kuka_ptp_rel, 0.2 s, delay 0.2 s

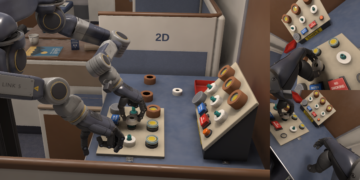R joints 94 103 -110 136 63 -33 35, 341 -251 131, 0 0 -100, 94 34 0, 68, tips 15 5 124, 24 88 126, 6 88 126, -10 40 66, -22 39 59. L joints 24 61 -100 114 23 -99 98, 404 40 58, 0 0 -100, -98 -17 0, 35, tips 15 -21 124, 25 -72 125, 5 -71 125, -10 -43 56, -22 -42 51. Torso joints 621. Base. Camera 489 -989 699, -6 89 -46, 100 7 0

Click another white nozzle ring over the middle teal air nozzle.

R: PTP_REL {A1 -0.15, A2 -0.09, A3 -0.07, A4 -0.14, A5 -0.03, A6 -0.03, A7 0.01}
R: GRIP(67.9)
L: PTP_REL {A1 0.42, A2 -1.05, A3 -1.58, A4 -1.16, A5 -1.46, A6 1.50, A7 0.33}
L: GRIP(20.0)
